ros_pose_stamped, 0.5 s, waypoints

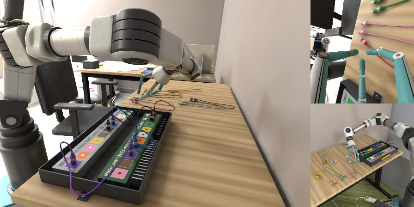R 526 -102 59, -33 62 -71, 33 -63 -70, 22, tips 0 -18 200, 15 9 200, -15 9 199. Base. Camera 186 -887 346, 44 82 -36, 89 -46 2
pose: {position: {x: 0.5256, y: -0.1019, z: 0.0590}, orientation: {x: -0.898, y: -0.220, z: 0.092, w: 0.369}}
gripper: {position: 0.0224}
thumb: {thumb_x: 0.0000, thumb_y: -0.0177, thumb_z: 0.1996}
index: {index_x: 0.0154, index_y: 0.0087, index_z: 0.1995}
middle: {middle_x: -0.0151, middle_y: 0.0088, middle_z: 0.1994}
base: {forward: 0.0000, left: 0.0000, turn_left: 0.000}

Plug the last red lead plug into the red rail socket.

pose: {position: {x: 0.5174, y: -0.0469, z: 0.0223}, orientation: {x: -0.903, y: -0.192, z: 0.077, w: 0.376}}
gripper: {position: 0.0222}
thumb: {thumb_x: 0.0000, thumb_y: -0.0178, thumb_z: 0.2001}
index: {index_x: 0.0155, index_y: 0.0087, index_z: 0.1995}
middle: {middle_x: -0.0154, middle_y: 0.0093, middle_z: 0.1999}
